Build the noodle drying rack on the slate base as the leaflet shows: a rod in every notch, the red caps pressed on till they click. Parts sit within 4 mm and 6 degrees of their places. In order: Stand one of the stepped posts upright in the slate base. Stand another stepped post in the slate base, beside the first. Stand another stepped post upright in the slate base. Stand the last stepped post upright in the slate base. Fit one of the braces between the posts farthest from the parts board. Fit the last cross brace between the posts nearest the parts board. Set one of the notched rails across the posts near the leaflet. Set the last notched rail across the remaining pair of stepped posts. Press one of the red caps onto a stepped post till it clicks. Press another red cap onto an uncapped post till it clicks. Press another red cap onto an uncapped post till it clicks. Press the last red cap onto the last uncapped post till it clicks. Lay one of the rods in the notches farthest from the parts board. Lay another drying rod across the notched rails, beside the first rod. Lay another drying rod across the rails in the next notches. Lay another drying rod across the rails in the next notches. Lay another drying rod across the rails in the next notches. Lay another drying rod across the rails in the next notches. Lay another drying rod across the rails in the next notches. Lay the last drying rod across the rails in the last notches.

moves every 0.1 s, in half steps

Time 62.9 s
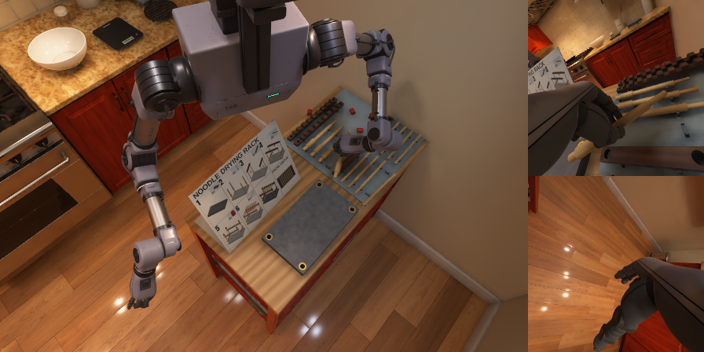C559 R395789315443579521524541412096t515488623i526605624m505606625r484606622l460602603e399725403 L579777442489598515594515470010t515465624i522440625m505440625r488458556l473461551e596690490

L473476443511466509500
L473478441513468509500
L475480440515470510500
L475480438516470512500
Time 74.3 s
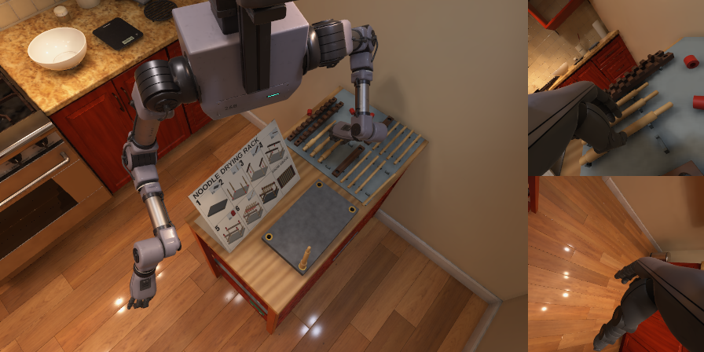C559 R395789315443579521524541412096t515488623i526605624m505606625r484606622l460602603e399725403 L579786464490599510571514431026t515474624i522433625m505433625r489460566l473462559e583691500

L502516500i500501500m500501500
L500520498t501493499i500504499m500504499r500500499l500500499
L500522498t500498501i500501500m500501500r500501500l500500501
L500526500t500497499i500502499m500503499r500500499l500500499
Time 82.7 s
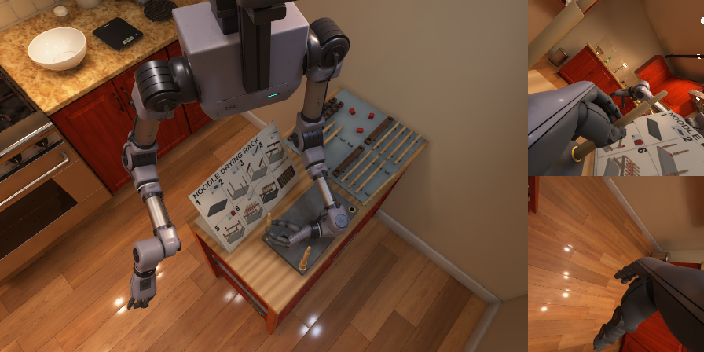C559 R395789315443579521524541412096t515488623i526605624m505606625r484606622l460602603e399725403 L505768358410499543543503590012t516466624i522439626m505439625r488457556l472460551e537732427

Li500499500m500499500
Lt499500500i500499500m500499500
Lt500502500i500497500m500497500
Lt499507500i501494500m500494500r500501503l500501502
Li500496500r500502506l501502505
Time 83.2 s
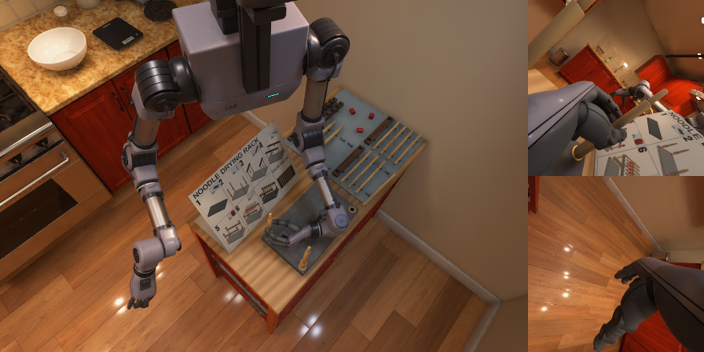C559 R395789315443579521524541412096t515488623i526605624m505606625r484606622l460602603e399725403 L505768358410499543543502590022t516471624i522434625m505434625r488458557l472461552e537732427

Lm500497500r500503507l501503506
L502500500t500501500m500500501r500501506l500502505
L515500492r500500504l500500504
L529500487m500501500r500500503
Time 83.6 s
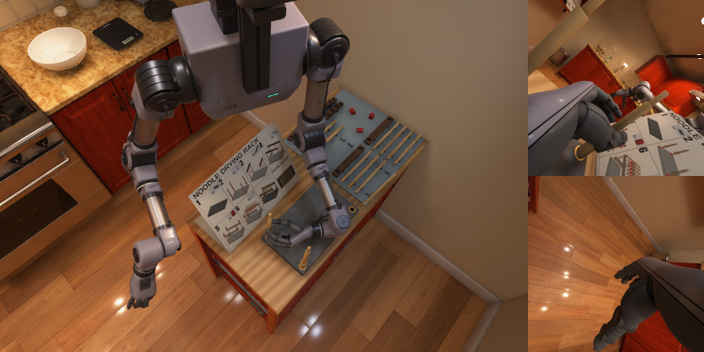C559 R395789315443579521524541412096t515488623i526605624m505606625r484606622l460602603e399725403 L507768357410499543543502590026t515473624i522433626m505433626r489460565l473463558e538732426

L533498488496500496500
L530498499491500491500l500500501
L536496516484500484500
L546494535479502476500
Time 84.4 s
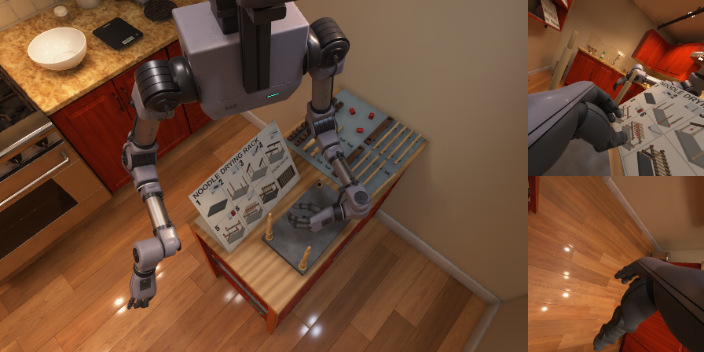C559 R395789315443579521524541412096t515488623i526605624m505606625r484606622l460602603e399725403 L526768374419536546553515583025t515473624i522433626m505433625r489460566l473462560e549733442

L546494581476522485500
L544496584476524487500
L540500582479526488500
L538500582477526489500
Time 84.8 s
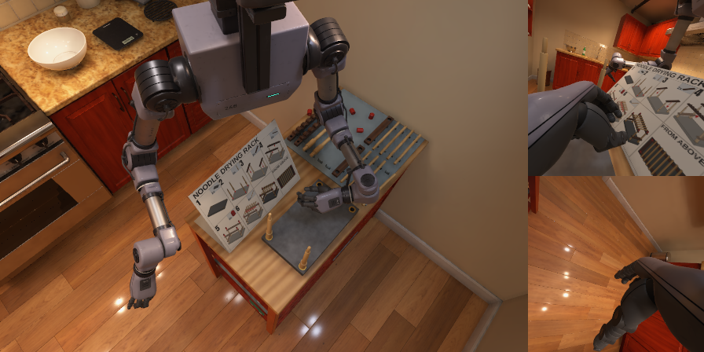C559 R395789315443579521524541412096t515488623i526605624m505606625r484606622l460602603e399725403 L536768393432553551569522569025t515473624i522433626m505433625r489460566l473462560e558730455

L535500578477526489500
L535502575477528491500
L532504571477528493500
L530504571477526491500
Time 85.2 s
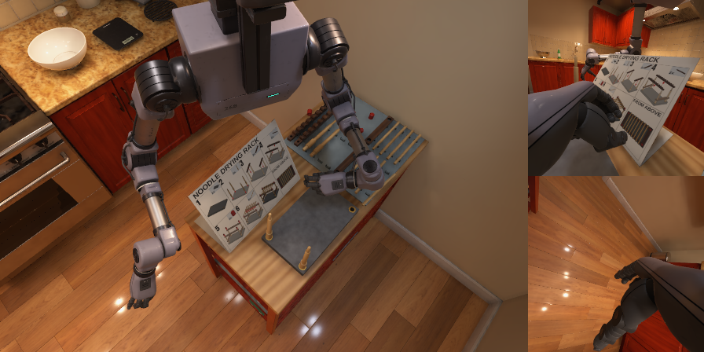C559 R395789315443579521524541412096t515488623i526605624m505606625r484606622l460602603e399725403 L544769409447568551583527549025t515473624i522433626m505433625r489460566l473462560e565725466

L530504571477526491500
L530504569477528491500
L528506565475528491500
L525508564477526493500
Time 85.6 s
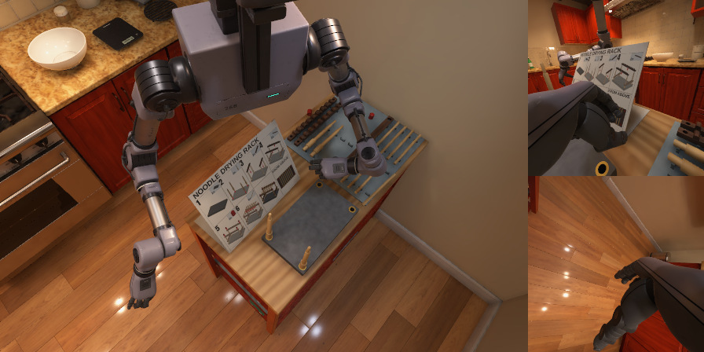C559 R395789315443579521524541412096t515488623i526605624m505606625r484606622l460602603e399725403 L551770424463581546593528525025t515473624i522433626m505433625r489460566l473462560e572718478

L526508565477526493500
L525508564477526493500
L525508564477528493500
L523510562477528493500
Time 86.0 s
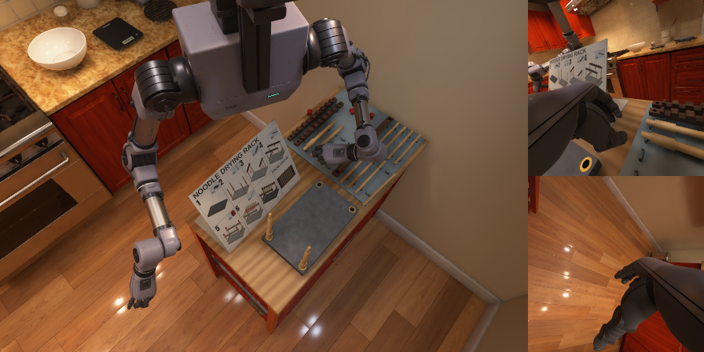C559 R395789315443579521524541412096t515488623i526605624m505606625r484606622l460602603e399725403 L557772438477590537597525500025t515473624i522433626m505433625r489460566l473462560e578707488

L523512564479530492500
L523512562479530494500
L523512560479530496500
L523512560481532496500
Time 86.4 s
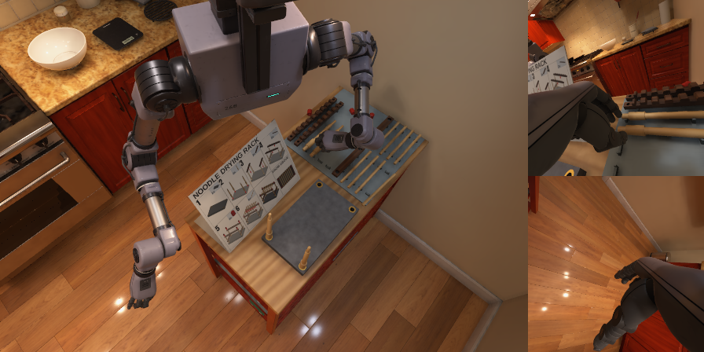C559 R395789315443579521524541412096t515488623i526605624m505606625r484606622l460602603e399725403 L563776451488596526595519474025t515473624i522433626m505433625r489460566l473462560e583695497

L521514558482532498500
L521514556482532500500
L522514554484532502500
L520516552486534504500
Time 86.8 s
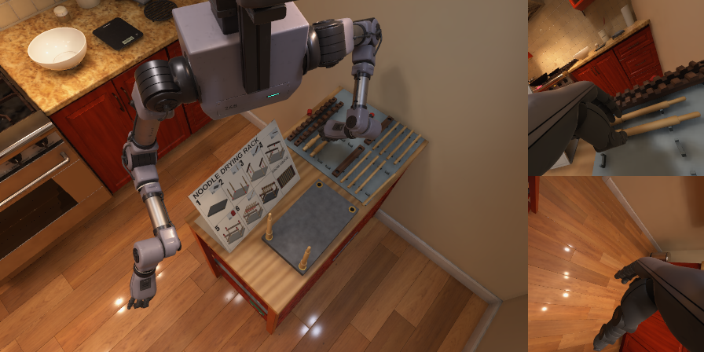C559 R395789315443579521524541412096t515488623i526605624m505606625r484606622l460602603e399725403 L568779463492598516585515449025t515473624i522433626m505433625r489460566l473462560e586686502

L517516546489532505500
L515514539489530505500
L511510527493522505500
L506512517496514504500
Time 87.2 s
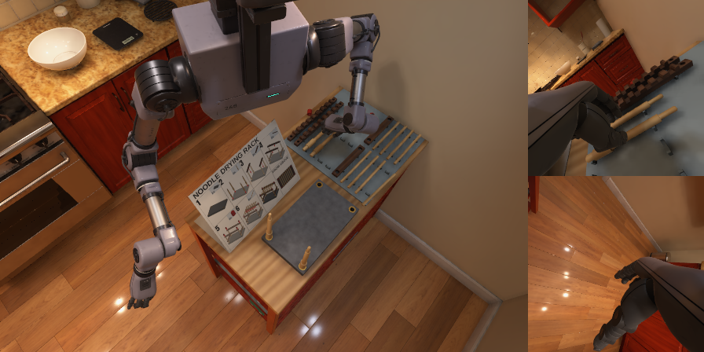C559 R395789315443579521524541412096t515488623i526605624m505606625r484606622l460602603e399725403 L571782471490599510573514433025t515473624i522433626m505433625r489460566l473462560e584683504

L503518508498508500500
L500522502
L500516500500500500500
hold
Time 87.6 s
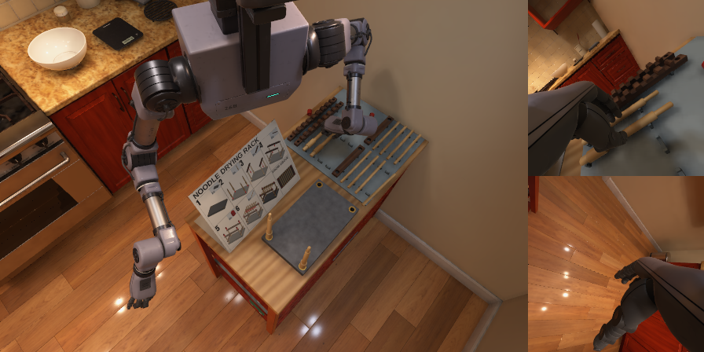C559 R395789315443579521524541412096t515488623i526605624m505606625r484606622l460602603e399725403 L571786471490599510571514431025t515473624i522433626m505433625r489460566l473462560e578688505

hold
hold
L500514498
L500530498
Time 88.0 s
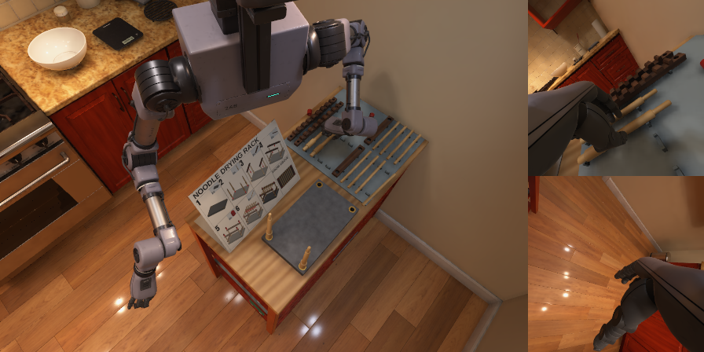C559 R395789315443579521524541412096t515488623i526605624m505606625r484606622l460602603e399725403 L571788471490599510571514431025t515473624i522433626m505433625r489460566l473462560e577690505

L498534498
L500528500
L502518500
hold
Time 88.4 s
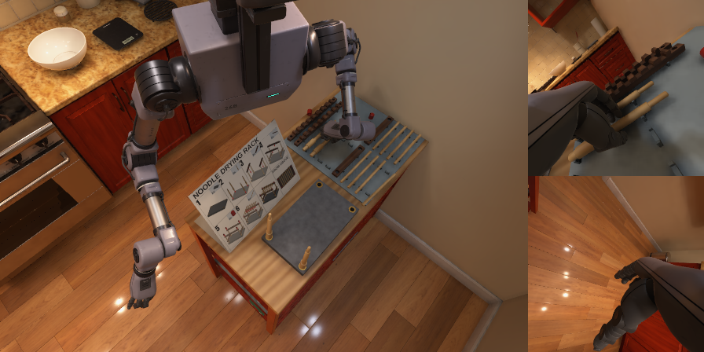C559 R395789315443579521524541412096t515488623i526605624m505606625r484606622l460602603e399725403 L571793471490599510571514431025t515473624i522433626m505433625r489460566l473462560e570697503

hold
hold
Lt500497500i500504500m500503500
Lt500495500i499506500m500504500
Lm500504500
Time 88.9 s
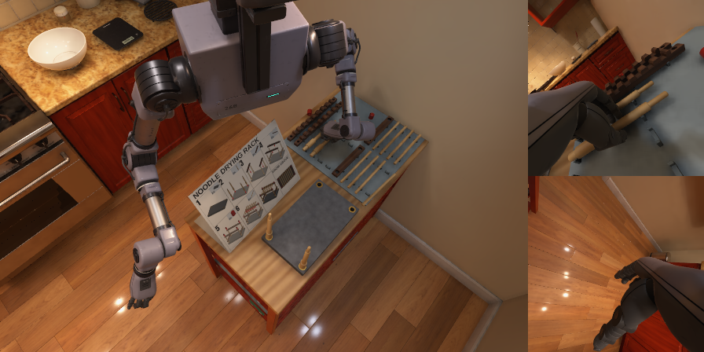C559 R395789315443579521524541412096t515488623i526605624m505606625r484606622l460602603e399725403 L571793471490599510571514431018t515470624i522437626m505436625r489460566l473462560e570697503

Lt500496500i499506500m500505500
Lt500496500i499506500m500504500
Lt500496500i500504500m500505500
Lt500499499i500503499m500501500
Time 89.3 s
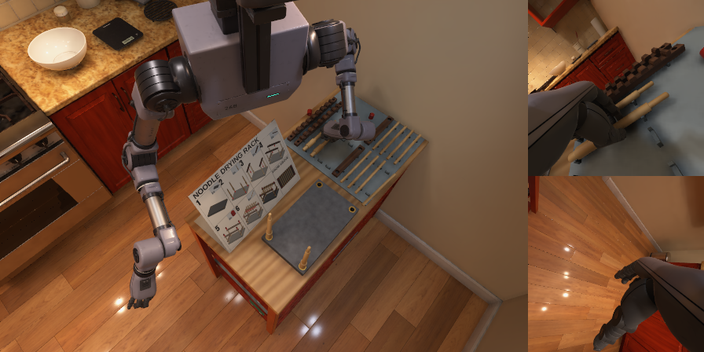C559 R395789315443579521524541412096t515488623i526605624m505606625r484606622l460602603e399725403 L571793471490599510571514431013t515468625i522440626m505440626r489460566l473462560e570697503

Lt501488496i499507497m500504498r500500499l500500499
Lt502478491i499512495m500509495r500500497l500500497
Lt503471488i499515494m500512494
L500490500t503473489i499515494r500500497
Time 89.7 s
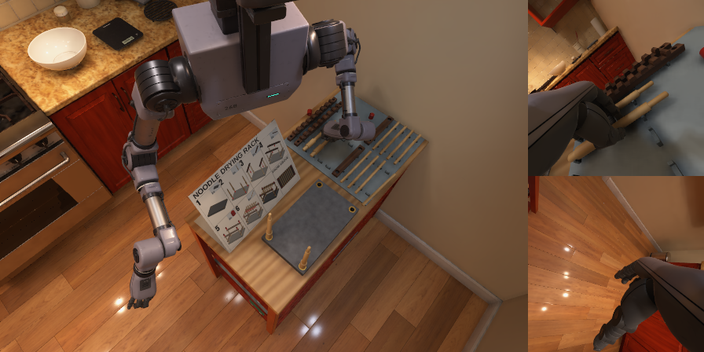C559 R395789315443579521524541412096t515488623i526605624m505606625r484606622l460602603e399725403 L571793471490599510571514431010t515466624i521441626m505441625r489460563l473462557e570697503

L500474500m500512494r500500497l500500498
L502466498l500500498
L501470494500498500500r500500497l500500498
L501478488502494500500t504474489r500499497l500500498
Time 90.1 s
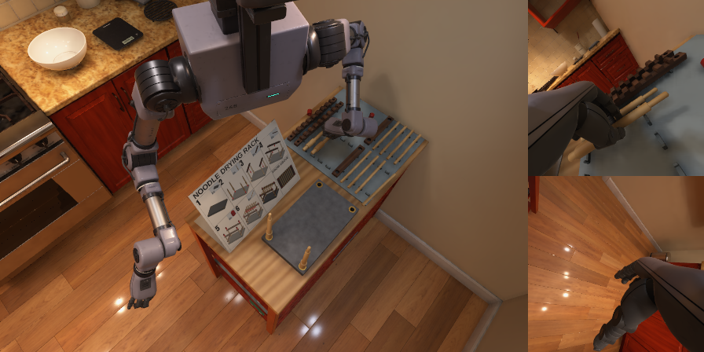C559 R395789315443579521524541412096t515488623i526605624m505606625r484606622l460602603e399725403 L571786470490599510572514432010t515466624i521441625m505441625r489460560l473462555e576691505

L502484482506486499500
L505484471510478497500r500499498l500499498
L508482461514470496500
L507480457516466498500i499516494r500499498l500499498
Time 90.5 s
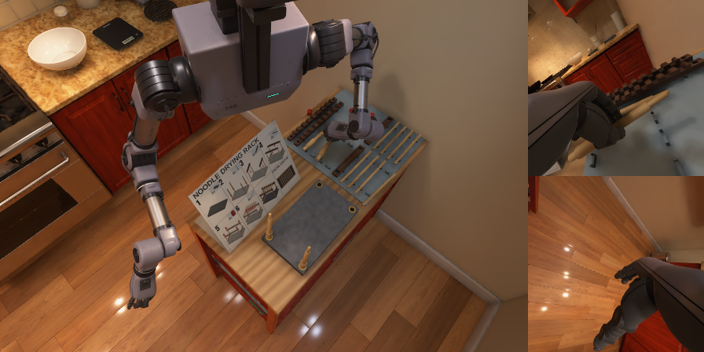C559 R395789315443579521524541412096t515488623i526605624m505606625r484606622l460602603e399725403 L572782463490598517584517448010t515466624i521441626m505441625r488459557l473461553e584689501

L509480455516466498500
L508480451516466500500
L508482451516468502500r500499499l500499499
L510482448516466502500
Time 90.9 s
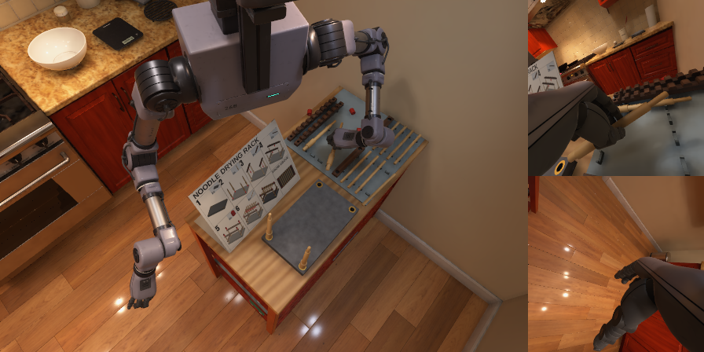C559 R395789315443579521524541412096t515488623i526605624m505606625r484606622l460602603e399725403 L574778453485595526594522474010t515466624i521441626m505441625r488458556l472461551e591690494

L510482450516468502500
L510482450519468504500
L508484451519468504500
L510484450519468506500
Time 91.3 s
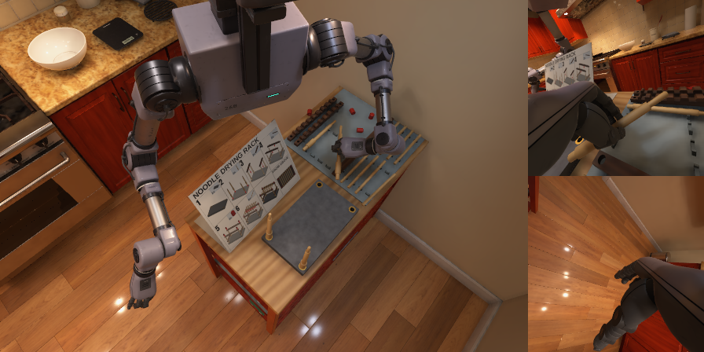C559 R395789315443579521524541412096t515488623i526605624m505606625r484606622l460602603e399725403 L576774442475591535597526501010t515466624i521441626m505441625r488457556l472460551e595693488

L512484450519468506500
L512484450519470506500
L511486452521470508500
L509486453521470510500
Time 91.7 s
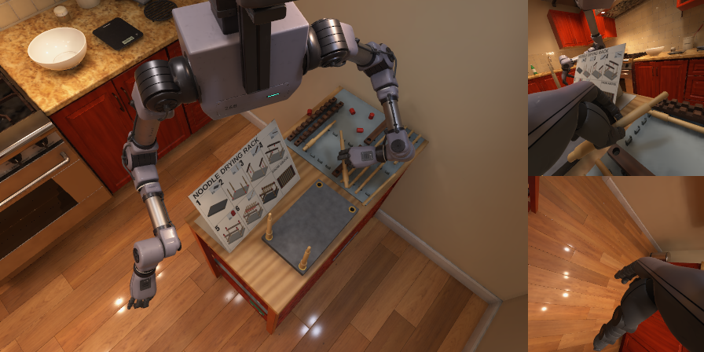C559 R395789315443579521524541412096t515488623i526605624m505606625r484606622l460602603e399725403 L578770431462583541592529528010t515466624i521441626m505441625r488457555l472460551e597697481

L511486452521470510500
L513488454521470510500
L511488456519472510500
L509488457521472510500
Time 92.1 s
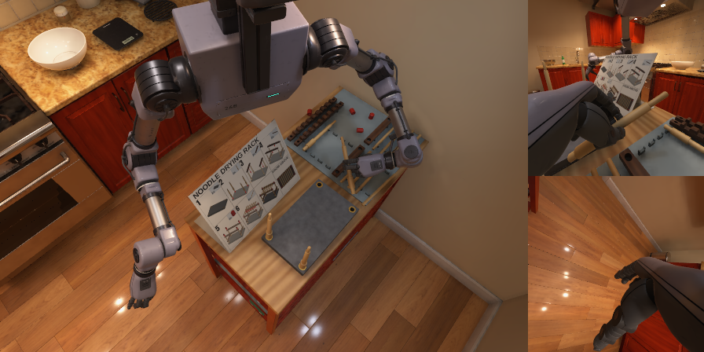C559 R395789315443579521524541412096t515488623i526605624m505606625r484606622l460602603e399725403 L580767421446572543580529552010t515466624i521441626m505441625r488457555l472460551e597702475

L511488456521472512500
L511488458521472512500
L510488461522472514500
L510488461522474514500
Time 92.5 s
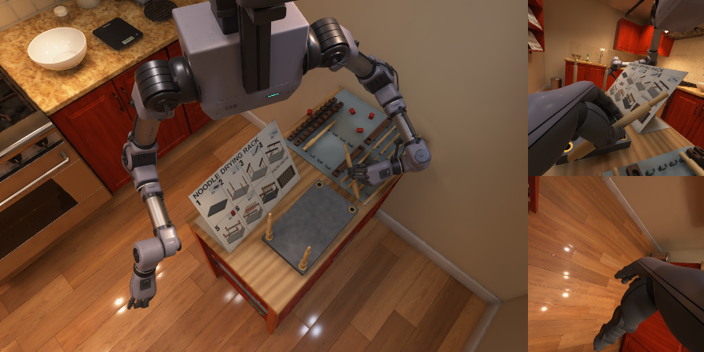C559 R395789315443579521524541412096t515488623i526605624m505606625r484606622l460602603e399725403 L581763412431559542565526572010t515466624i521441626m505441625r488457556l472460551e597705469

L510490461522474514500
L510490461522474516500
L510490461520474518500
L510490463520474518500
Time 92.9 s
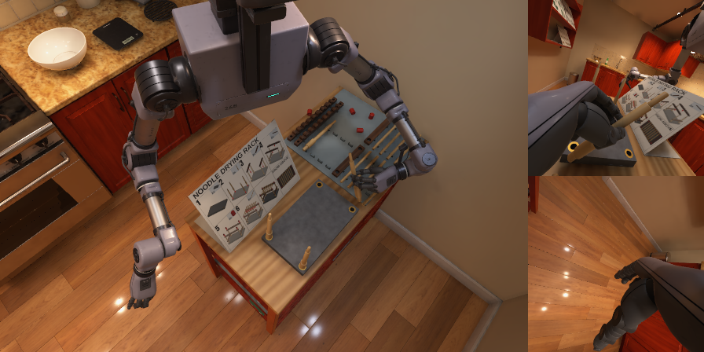C559 R395789315443579521524541412096t515488623i526605624m505606625r484606622l460602603e399725403 L583760403417543535546519587010t515466624i521441626m505441625r488457555l472460551e597707465

L510490463520474518500
L508490465520476520500
L508490465519476522500
L508492465517478524500
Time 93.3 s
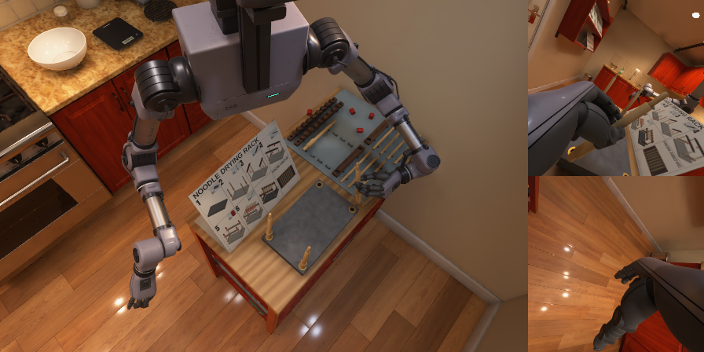C559 R395789315443579521524541412096t515488623i526605624m505606625r484606622l460602603e399725403 L584758396407527525529512595010t515466624i521441626m505441625r488457556l472460551e596709461

L506494465517478524500
L504498467517480524500
L505500475513484525500t505474490l500499500
L504504481510486521500
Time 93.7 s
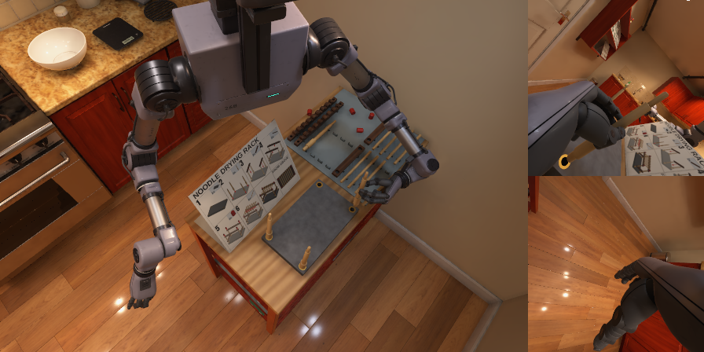C559 R395789315443579521524541412096t515488623i526605624m505606625r484606622l460602603e399725403 L585756388401503512512504599010t515466624i521441626m505441625r488457555l472460551e594712457

L501510488508492513500
L501516494503496506500
L502522496
L500520500
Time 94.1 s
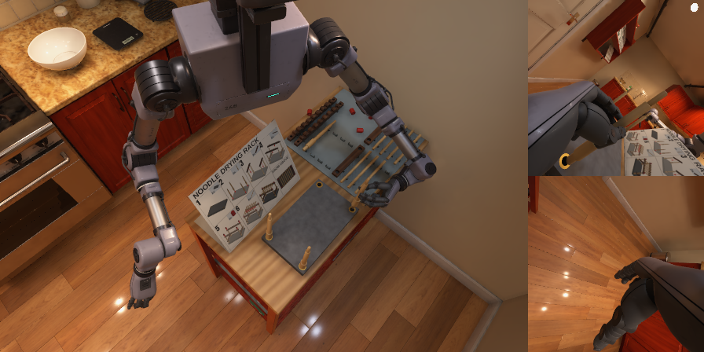C559 R395789315443579521524541412096t515488623i526605624m505606625r484606622l460602603e399725403 L586760386400499509509502600010t516466624i522441626m505441625r488457555l472459551e592714453

hold
hold
hold
hold
L499504494
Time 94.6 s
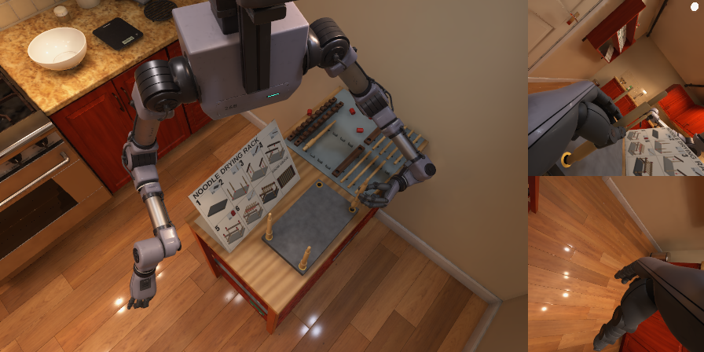C559 R395789315443579521524541412096t515488623i526605624m505606625r484606622l460602603e399725403 L586761386400499509509502600010t516466624i522441626m505441625r488457555l472459551e592715452

L499506490
L497506492
L500506498
L500508502
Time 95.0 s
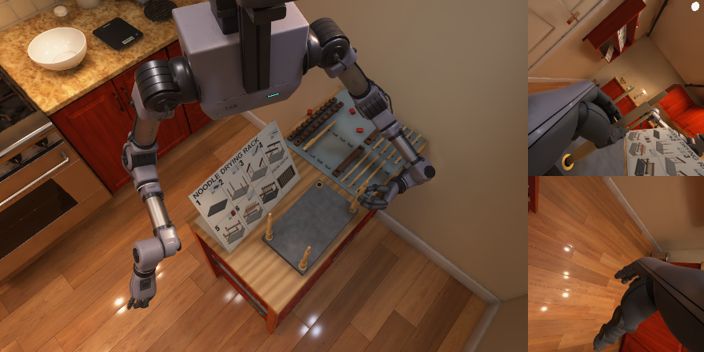C559 R395789315443579521524541412096t515488623i526605624m505606625r484606622l460602603e399725403 L585762385400499509509502600010t516466624i522441626m505441625r488457555l472459551e591716450

L500510500
hold
hold
hold
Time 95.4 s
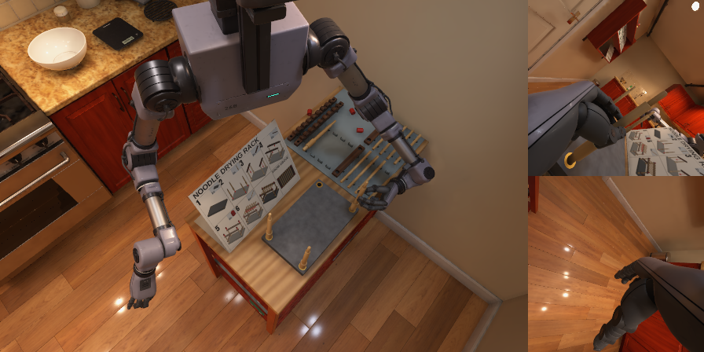C559 R395789315443579521524541412096t515488623i526605624m505606625r484606622l460602603e399725403 L585763385400499509509502600010t516466624i522441626m505441625r488457555l472459551e591716448

L500514500
L500524500t503475489i499517493
L500522500
L500518500
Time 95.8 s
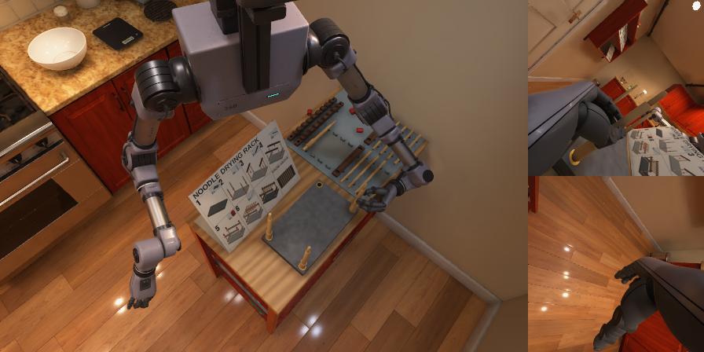C559 R395789315443579521524541412096t515488623i526605624m505606625r484606622l460602603e399725403 L585767385400499509509502600010t516466624i521441626m505441625r488457555l472459551e590717444

L500510500
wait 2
Lt501481493i499513495m500509496
Lt500493498i500504499m500503499
Lt500501500i500499500m500499500
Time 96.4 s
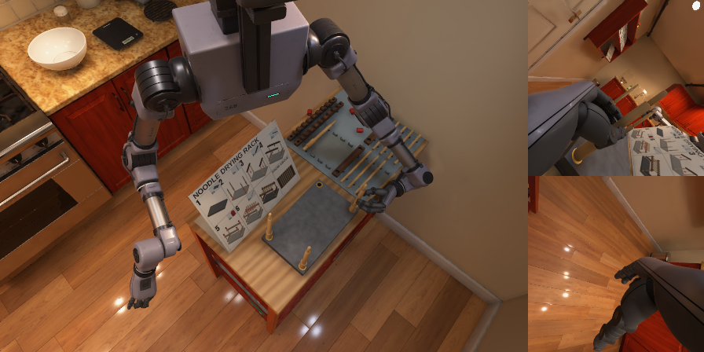C559 R395789315443579521524541412096t515488623i526605624m505606625r484606622l460602603e399725403 L585768385400499509509502600011t516466624i522441626m505441625r488457555l472459551e590717442

hold
Li500499500m500499500
Lt500500499i500499500m500499500
Lt500502500i500497500m500497500
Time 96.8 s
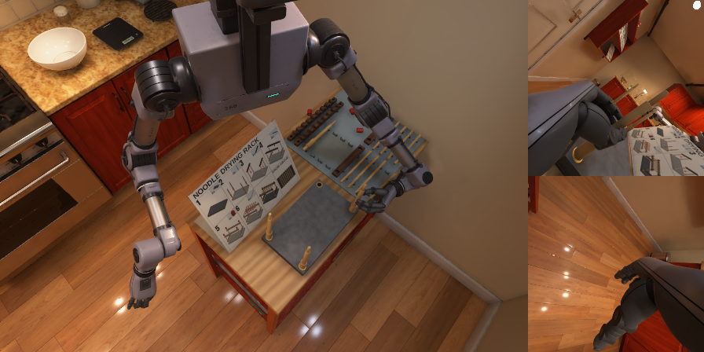C559 R395789315443579521524541412096t515488623i526605624m505606625r484606622l460602603e399725403 L585768385400499509509502600014t516468624i522439626m505439625r488457555l472459551e590717442

Lt499506500i501493499m500493500r500501503l500501502
Li501494499m500494500r500502506l501502505
Lt499504500i500496499m500497500r500502508l501503505
L502500500t499501500i500499500l500502506
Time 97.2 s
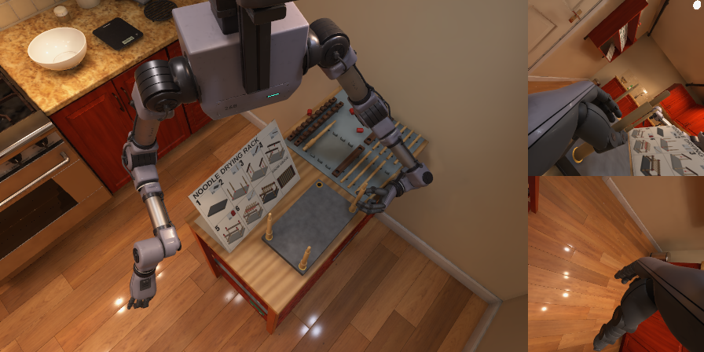C559 R395789315443579521524541412096t515488623i526605624m505606625r484606622l460602603e399725403 L585768385400499509509502600026t516474624i522433625m505433625r489459561l473462555e590717442

L516500498r500501505
L530500497l500500503
L534498496504502498500i500501500r500500502
L530498497507502493500
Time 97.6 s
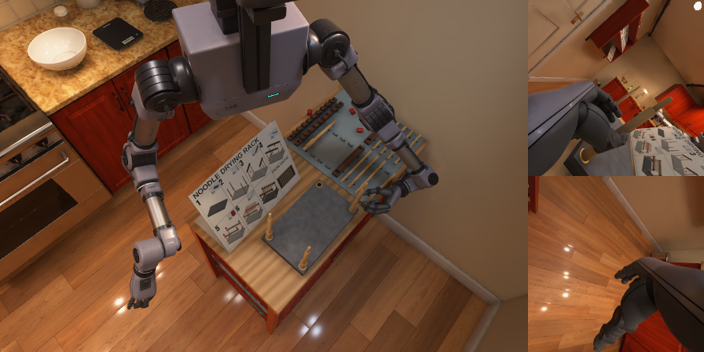C559 R395789315443579521524541412096t515488623i526605624m505606625r484606622l460602603e399725403 L591768384400500509509501600026t515474624i522433625m505433625r489460566l473462559e593715435

L536496494514502484500
L547494489520502478500
L553492484519502474500
L554492480519500470500
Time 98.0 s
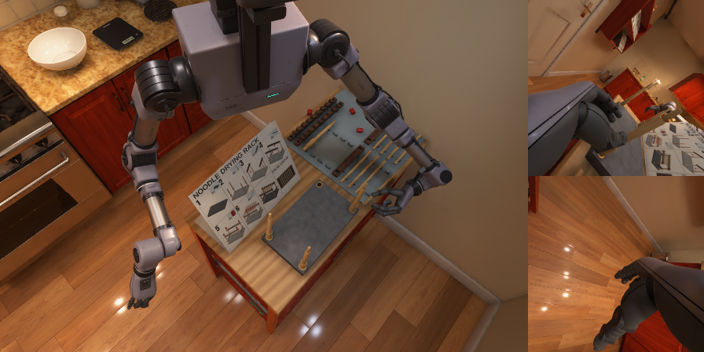C559 R395789315443579521524541412096t515488623i526605624m505606625r484606622l460602603e399725403 L600768382402513511510487599025t515474624i522433625m505433625r489460566l473462559e597712436

L552492482516496468500
L550490482516494468500
L548490482515492470500
L548490482513490470500
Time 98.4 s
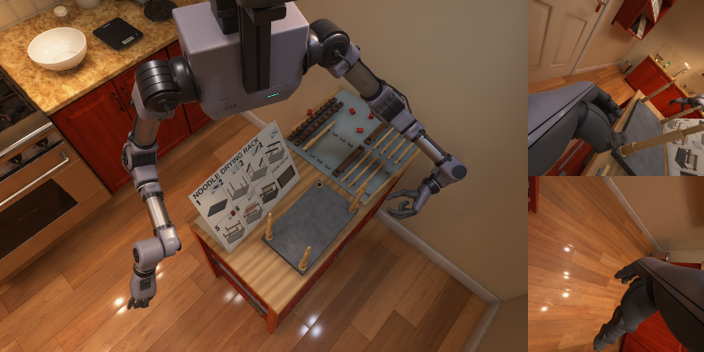C559 R395789315443579521524541412096t515488623i526605624m505606625r484606622l460602603e399725403 L612766378407535511501473596025t515474624i522433625m505433625r489460566l473462559e601708441

L548492482514490468500
L548492482515488470500
L548490480515486470500
L548490480515486470500
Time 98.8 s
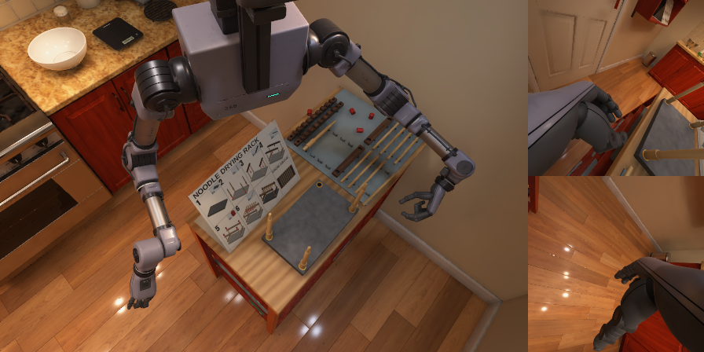C559 R395789315443579521524541412096t515488623i526605624m505606625r484606622l460602603e399725403 L623765374417555508485464592025t515474624i522433625m505433625r489460566l473462559e604705445

L548490480513486470500
L548490478510486469500
L548492480508486469500
L548492480507486469500
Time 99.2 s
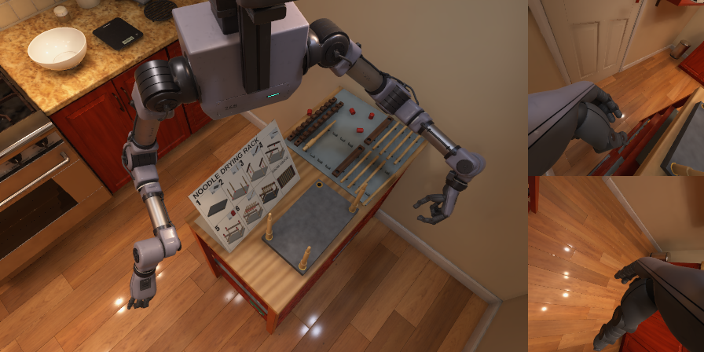C559 R395789315443579521524541412096t515488623i526605624m505606625r484606622l460602603e399725403 L635764369431572505466462586025t515474624i522433625m505433625r489460566l473462559e605704445

L542492481503488471500
L534494484499490478500
L525498489499494488500
L517498492499498494500
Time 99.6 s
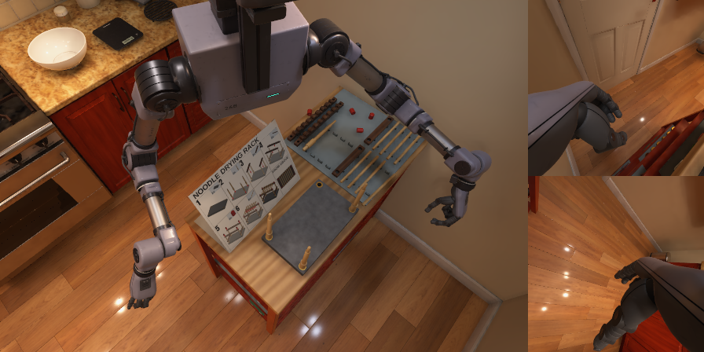C559 R395789315443579521524541412096t515488623i526605624m505606625r484606622l460602603e399725403 L643763365443582501454467583025t515474624i522433625m505433625r489460566l473462559e605704445

L510498497
hold
hold
hold
hold
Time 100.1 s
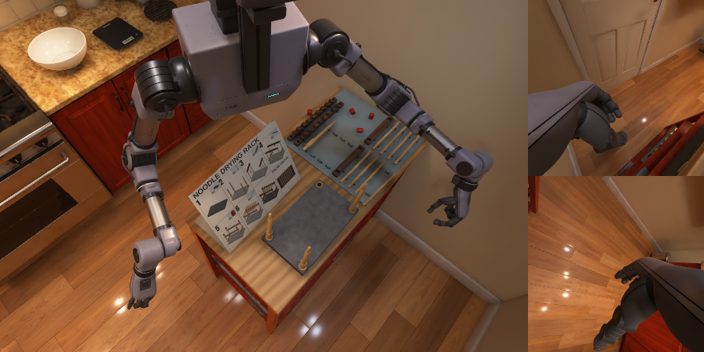C559 R395789315443579521524541412096t515488623i526605624m505606625r484606622l460602603e399725403 L644762365444583501454468583025t515474624i522433625m505433625r489460566l473462559e605704444

B494497504
B484491510
B473485516
B463480521
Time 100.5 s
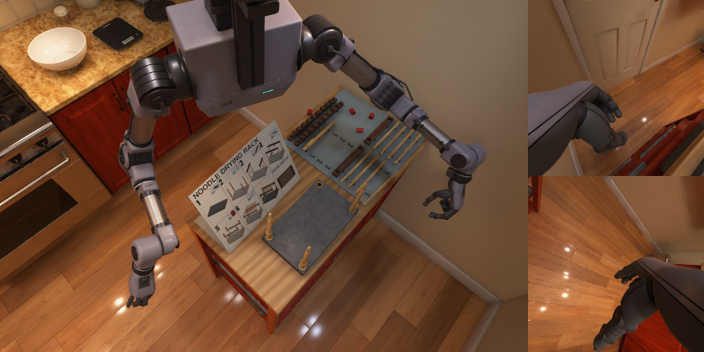C559 R393789317442579519527541413096t515488623i526605624m505606625r484606622l460602603e394725405 L641762374444583500452468581025t515474624i522433625m505433625r489460566l473462559e599704452

B455476525
B450473529
B446470532
B446470532
